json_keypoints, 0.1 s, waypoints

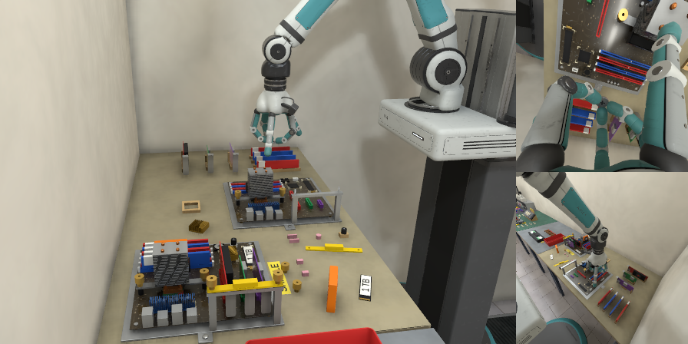R 497 -47 934, 1 0 -100, 79 -61 1, 14, tips 0 -15 132, 106 -34 135, 9 12 133, -9 12 133, -104 -34 137. Base. Camera 761 1122 1332, -17 -91 -38, -98 18 1
{"arm": {"points": [496.1, -46.6, 1054.4, 483.6, -36.1, 934.2, 510.7, -56.9, 934.5], "thumb": [0.0, -15.1, 132.4], "index": [105.9, -34.5, 135.4], "middle": [9.1, 12.4, 133.1], "ring": [-8.7, 12.1, 133.0], "little": [-103.6, -34.0, 136.7]}, "base": [0.0, 0.0, 0.000]}

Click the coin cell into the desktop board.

{"arm": {"points": [465.3, -45.9, 1007.2, 453.2, -36.3, 887.2, 477.2, -55.3, 887.2], "thumb": [0.0, -13.2, 130.6], "index": [107.2, -35.3, 134.3], "middle": [8.0, 10.5, 131.9], "ring": [-8.4, 11.1, 132.5], "little": [-103.6, -34.1, 136.6]}, "base": [0.1, 0.3, 0.000]}
